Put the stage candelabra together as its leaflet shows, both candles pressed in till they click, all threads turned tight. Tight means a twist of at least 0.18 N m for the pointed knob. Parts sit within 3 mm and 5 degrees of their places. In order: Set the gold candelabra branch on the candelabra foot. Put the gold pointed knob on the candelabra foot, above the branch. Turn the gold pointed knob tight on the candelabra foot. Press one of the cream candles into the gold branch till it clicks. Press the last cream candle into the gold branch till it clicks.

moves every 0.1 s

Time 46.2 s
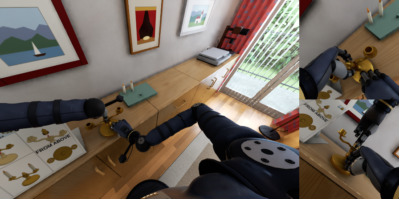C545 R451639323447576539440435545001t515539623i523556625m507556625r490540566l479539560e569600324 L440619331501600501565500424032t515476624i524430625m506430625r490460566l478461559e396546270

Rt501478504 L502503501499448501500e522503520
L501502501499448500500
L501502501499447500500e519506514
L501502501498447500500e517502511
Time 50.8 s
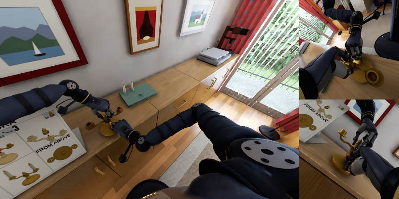C545 R451639323447576539440435545002t514539624i523556625m507556625r490540566l479539560e569600324 L439620331500600501401500512018t516468623i524436624m507434625r490457556l478458551e390554265

L501500503500556500500t496487496m499509496e535515536
L502500503499555500500
L502501503499555500500t497488496i499506498e541506532
L502501503500556500500i499505498m500509497
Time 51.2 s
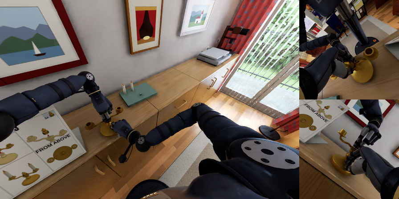C545 R451639323448576539439435545002t514539624i523556625m507556625r490540566l479539560e569600324 L439620331501600501441500581018t515468623i524437625m506435625r490457556l478458551e406557279

L503500502500556501500t497489497e535498522
Rt501481503 L503500502500555501500
L502500502500555501500e517494509
L502500501499540501500
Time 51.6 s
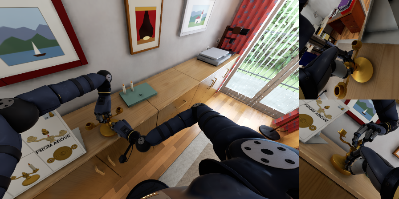C545 R451639323447576539439435545001t515539624i523556625m507556625r490540566l479539560e569600324 L439620331501600501516499599018t514469624i524438624m506435625r490457556l478458551e419555287

Rt500480503 L502500501499518501500i499504499m500508497
Lt499489496i499503499m500507497
Lt499490497
Lt498495498i500501500m500505498
Lt498494498
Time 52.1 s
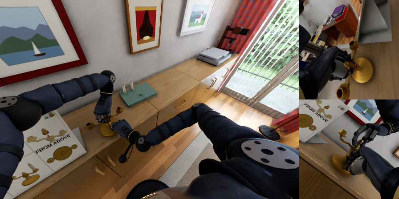C545 R451639323447576539439435545002t515539624i523556625m507556625r490540566l479539560e569600324 L439620331500600500523500597019t514470623i523437625m506435625r490457556l478458551e421554287

L502500500m500506498
L503500499t499491498i500503499m500507498
hold
L502500500t499489497i499504499m500507497
Lt499487496m499508497
Li499505499
L502500500500499500500t500492498i500503499m500505498
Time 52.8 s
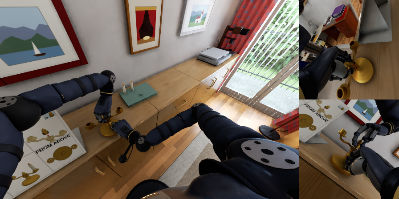C545 R451639323448576539439435545002t515539624i523556625m507556625r490540566l479539560e569600324 L439620331500600500523500597018t514470624i523438625m506435625r490457556l478458551e421554287

L502500500500497500500t500498500i500501500m501501500
L502501500500489500500t500501500i500499500m501499500
L502501500500471499500t500502500i500497500m500498500e485507494
L502501500500454499500t500503500i500496500m500497500
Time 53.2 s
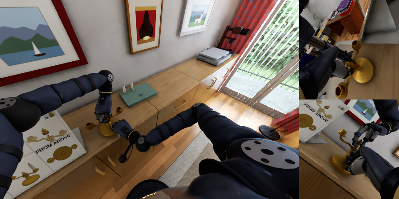C545 R451639323447576539439435545002t515539624i523556625m507556625r490540566l479539560e569600324 L440620331500600500503500600023t514472624i524436625m507433625r490457556l478458551e419555287

Rt500481503 L500502501500446500500t500503500i500497500m500497500e469510484
L500503500500445500500
L500501500500445499500t500502500i500498500r500502504l500501503e456506471
L500501500500445499500t500502500i500498500
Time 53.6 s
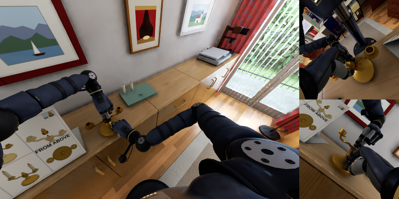C545 R451639323447576539439435545002t515539624i523556625m507556625r490540566l479539560e569600324 L440619331500600500430500571028t514475624i524432625m507431625r490457556l478459551e406557279

L499502500500445500500m499499500r500502507l501502506e455501462
L500502500500445500500t501501500i500499500r500500504l500501504
L500501500501445500500t501501500i500499500r500500504l500500503e460496457
L501502500501447500500l500500502
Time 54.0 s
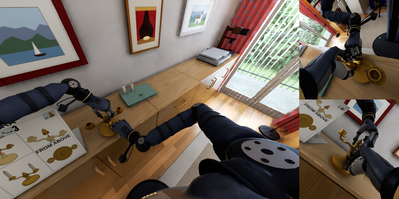C545 R451640323447576539439435545002t515539623i523556625m507556625r490540566l479539560e569600324 L440620331499600499400499498031t515476624i524431625m506430625r490459563l478460557e390554264

Rt500481504 L501501500501452500500r500500502e475486464
L502502500501456500500r500500502e485476474
L502501501501463500500l501500501
L504501501500472500500r500501501
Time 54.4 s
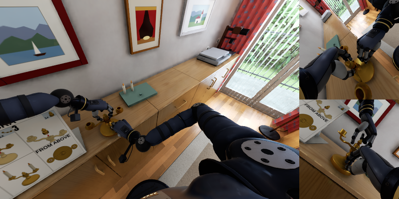C545 R451639323447576539439435545001t515539624i523556625m507556625r490540566l479539560e569600324 L439619331500600501422500438032t515476624i524430625m506430625r490459565l478461559e385541256

L505502500499478500500e499484493
L505502500499480500500e502483496
L504502499499479499500e504483497
L504503498499479500500e500493495
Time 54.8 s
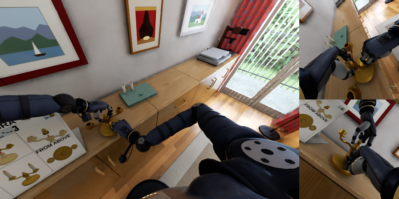C545 R451639323447576539439435545001t515539624i523556625m507556625r490540566l479539560e569600324 L440619331501600499445500417032t515476624i524430625m506430625r490460566l479460559e391527258

L504504498499479501500e492507493
L503504499500477500500e483521489
L500503500501477500500e483522489
L500503500500478500500
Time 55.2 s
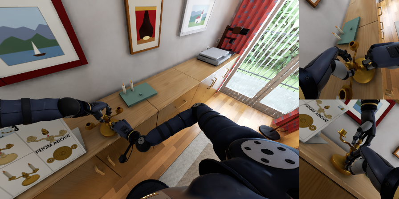C545 R451639323447576539439435545001t515539624i523556625m507556625r490540566l479539560e569600324 L440619331501600500474500403032t515476624i524430625m506430625r490460566l479460559e389532257

Rt500480503 L501502500500474500500
L502502501499462500500e500511505
L502503501499451500500
L502502502500446501500e516508522
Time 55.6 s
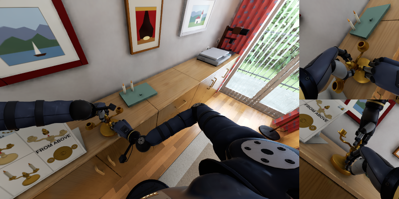C545 R451639323448576539439435545002t515539624i523556625m507556625r490540566l479539560e569600324 L440619331501600500528500404032t515476624i524430625m506430625r490460566l479460559e392536264

L502502502500445501500e521505524
L502502502499445500500
L501502502499445500500e520512520
L501502501499445500500
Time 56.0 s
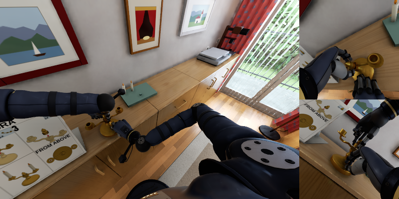C545 R451639323447576539439435545001t515539624i523556625m507556625r490540566l479539560e569600324 L440619331501600501589500454032t515476624i524430625m506430625r490460566l479460559e406539278

L501501501499445500500e516515514
L501502501499445500500
L501502502499452500500
Rt499480503 L501502502499472500500
